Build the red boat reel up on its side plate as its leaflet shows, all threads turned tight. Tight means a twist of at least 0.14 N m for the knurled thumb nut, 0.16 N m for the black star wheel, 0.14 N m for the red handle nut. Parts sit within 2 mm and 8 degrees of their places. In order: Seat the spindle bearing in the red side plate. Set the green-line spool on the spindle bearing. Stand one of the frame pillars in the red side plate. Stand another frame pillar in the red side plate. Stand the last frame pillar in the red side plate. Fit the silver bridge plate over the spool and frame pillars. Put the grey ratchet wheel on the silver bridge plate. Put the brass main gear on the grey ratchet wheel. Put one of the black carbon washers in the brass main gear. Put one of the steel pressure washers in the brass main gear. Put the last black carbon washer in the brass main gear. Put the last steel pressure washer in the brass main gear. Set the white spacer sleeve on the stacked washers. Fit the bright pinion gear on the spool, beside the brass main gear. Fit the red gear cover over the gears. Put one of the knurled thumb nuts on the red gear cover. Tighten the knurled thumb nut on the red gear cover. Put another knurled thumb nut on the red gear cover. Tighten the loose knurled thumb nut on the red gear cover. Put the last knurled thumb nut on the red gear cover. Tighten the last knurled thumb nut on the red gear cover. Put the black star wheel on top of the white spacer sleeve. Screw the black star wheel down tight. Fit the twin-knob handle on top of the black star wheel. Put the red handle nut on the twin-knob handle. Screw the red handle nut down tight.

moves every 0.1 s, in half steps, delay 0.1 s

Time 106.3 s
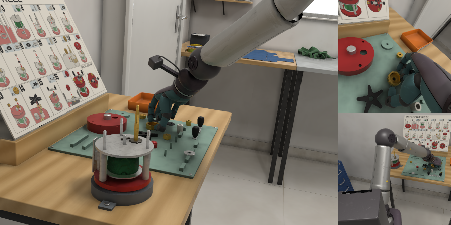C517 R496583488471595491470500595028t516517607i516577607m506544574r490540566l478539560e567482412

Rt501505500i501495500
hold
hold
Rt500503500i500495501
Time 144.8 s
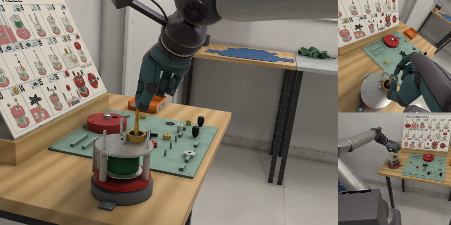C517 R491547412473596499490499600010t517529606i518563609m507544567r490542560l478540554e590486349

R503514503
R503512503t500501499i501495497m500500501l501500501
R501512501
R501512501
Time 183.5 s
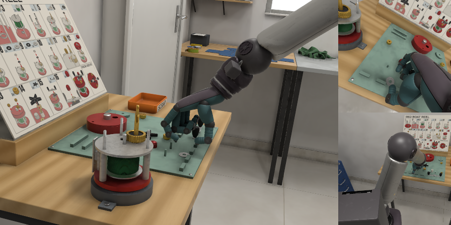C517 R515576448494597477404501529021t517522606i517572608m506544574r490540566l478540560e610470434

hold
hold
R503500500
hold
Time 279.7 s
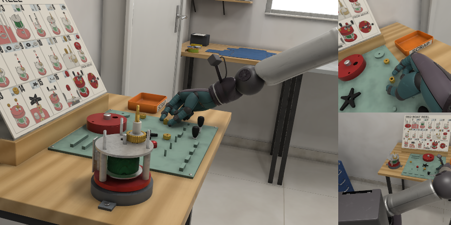C517 R505579499436567464451500587014t516526624i515567626m506543573r490540565l479539559e626501472

hold
Rt499499500
R503494500
R507480501
R513466504
R514458506
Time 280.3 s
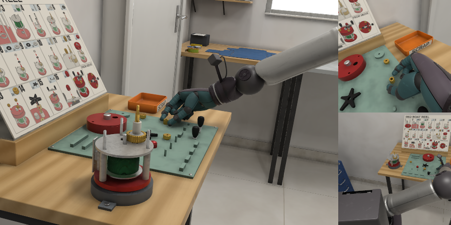C517 R505579499436567464451500587013t515527624i515567626m506544574r490540566l478539560e626501472

R513460504
R508472503
R506484500
hold
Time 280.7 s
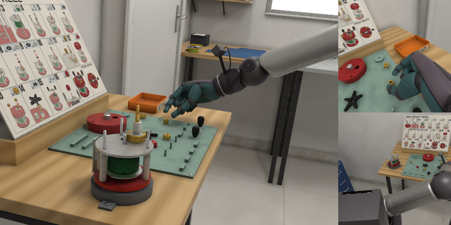C517 R507573500436567464451500587014t515527624i515567626m506544574r490540566l478539560e629499470

hold
hold
R500490497503500494500
R497484497506500489500
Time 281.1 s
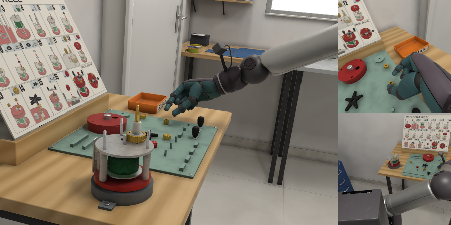C517 R507572500436568464451500587014t515527624i515567626m506544574r490540566l478539560e629498469

R496482496513500479500
R494486494517500469500
R492488494521500462500
R490488493524500459500
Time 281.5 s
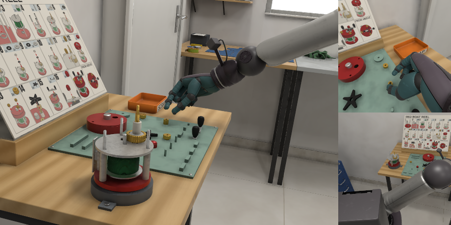C517 R507571499444577468451500587014t515527624i515567626m506544574r490540566l478539560e623491464

R492488494526500458500
R492490494526500458500
R492490494526500458500
R490492493527500456500
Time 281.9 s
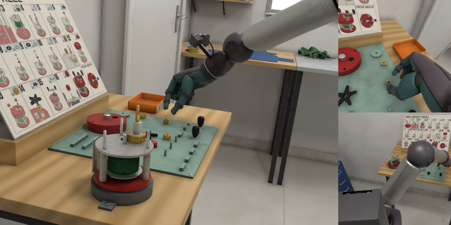C517 R506571499463590478450500587014t515527624i515567626m506544574r490540566l478539560e608480450

R490492493527500456500
R490494493526500455500
R492496494526500455500
R492498494527500456500
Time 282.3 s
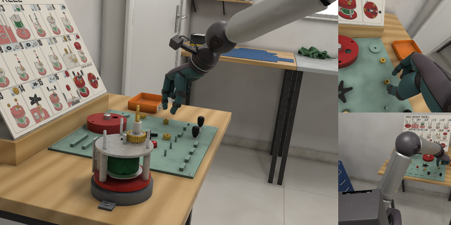C517 R505571499485598491450501587014t515527624i515567626m506544574r490540566l478539560e594476439

R492500494527500456500e437512464
R490500493527500456500e438516471
R490502493527502456500
R490502493526500458500
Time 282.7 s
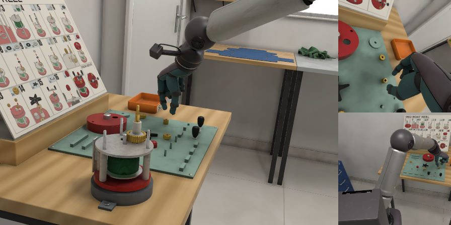C517 R505571498509600504450501587014t515527624i515567626m506544574r490540566l478539560e585478433

R492502494523500460500
R494502494521500465500
R496504496517500472500
R496506496511500480500
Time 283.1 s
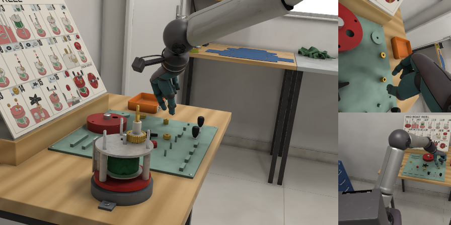C517 R504571498529594516450501587014t515527624i515567626m506544574r490540566l478539560e576481429

R499504499507500487500
hold
hold
hold
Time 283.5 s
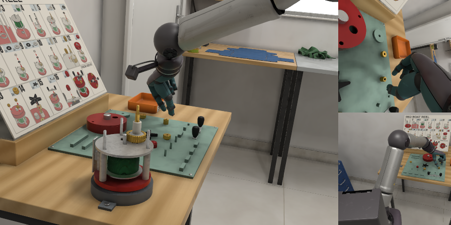C517 R504572498536591520450501587014t515527624i515567626m506544574r490540566l478539560e572483428

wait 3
R503500500
hold
hold
R503516500501500501500
R503530500
R503540497
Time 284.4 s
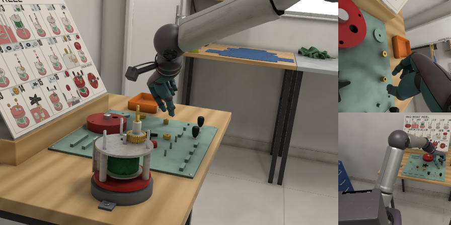C517 R504573498536591520450500587014t515527624i515567626m506544574r490540566l478539560e571483428

R503536497
hold
R501512499
hold
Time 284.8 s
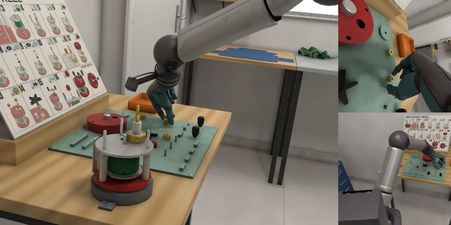C517 R504578498535591520450500587014t515527624i515567626m506544574r490540566l478539560e569485428

Rt500504500i500494500
hold
Rt500504500i500494499
Rt500504500i501493499
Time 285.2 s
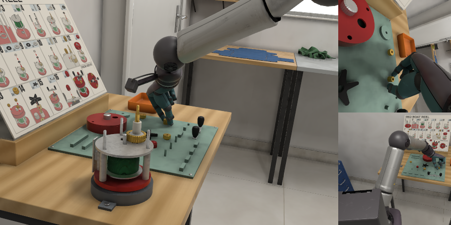C517 R504579498535591520450500587008t515530624i515562626m506544574r490540566l478539560e569485428

Ri501494500
Rt500504500i500496500
Rt500502499i500498499
Rt501509497i501493496m500500498r500500498l501500498
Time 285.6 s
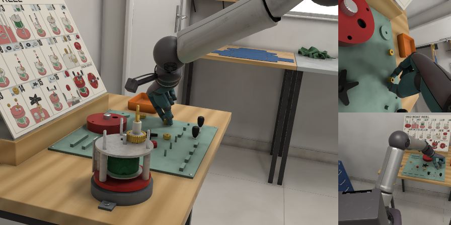C517 R504579498535591520450500587004t515532625i516558626m506544574r490540566l478539560e569485428

Rt502514495i503487494m500500497r500500497
Rt501508498i501493498m500500497l501500497
Rt501506499i501495499m500500497r500500497l501500497
Rm500500497r500500497
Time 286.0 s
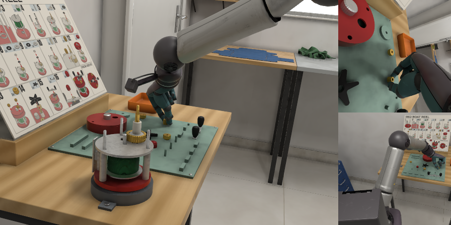C517 R504579498535591520450500587002t515533624i516557625m506544571r490540564l479539557e569485428

Ri501493498m500500497r500500497l500500498
Rt501508498i501492498m500500497r500500497l500500498
Rm500500497l500500498
Rt501509497i501491497m500500497r500501497l500501498
Rt501510497m500500497l500501498
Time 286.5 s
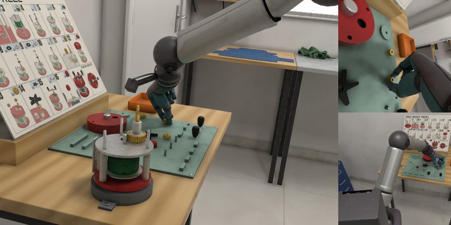C517 R504579498535591520450500587002t515533624i516557625m506544567r490540560l479539554e569485428

Rm500500497
Ri501490496r499501498l500501499
R503496500t501511497m500501498l500501499
R501480499
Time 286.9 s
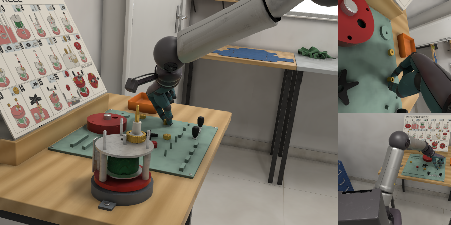C517 R504579498535591520450500587002t515533624i516556625m506544564r490541557l479540552e569485428

R500460494i501492497r500502499l500501499
R499436482t501507498i501494498
R496418467500498503500t499499502i499503503m500498512r500498510l501498508
R496432467e528476486
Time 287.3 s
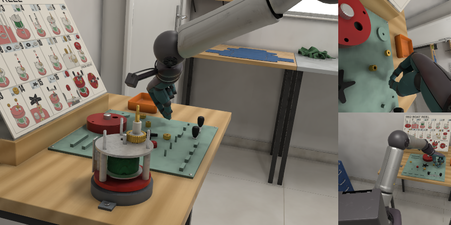C517 R504574498535591520450500587000t515540623i517551623m506545562r490543556l478542551e571484427

R499456479t500501501i500500501
Rt500504500i500497499
Rt501504498i501494498m500501500
Rt501510496i502489496m500500498r500501498l500500498
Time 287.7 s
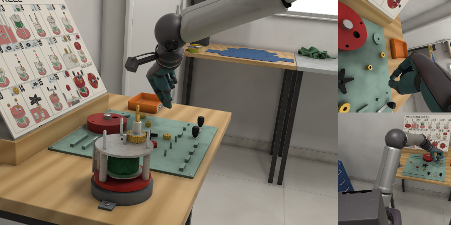C517 R503566494534592521450499586000t515539624i516552625m506543574r490540566l479539559e574481425

Rt501509497i502490497m500500497r500500498
R493498496500496500500t501506498i501494498r500500498
R479498490500492500500t500496500i499505500m500500501r500499500l501500500
R460510483500484500500t500488500i498514500r500500502l500500502
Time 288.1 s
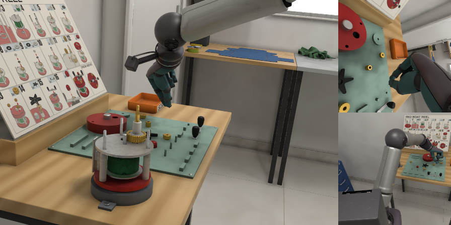C517 R503566494534592521449499586000t515540624i517551625m506543572r490540564l479539557e575480426

R446524477500480500500t500487500i498516500m500500503
R448534479500478500500t500490501
R459536481499482499500i499505500
R473526487500488500500
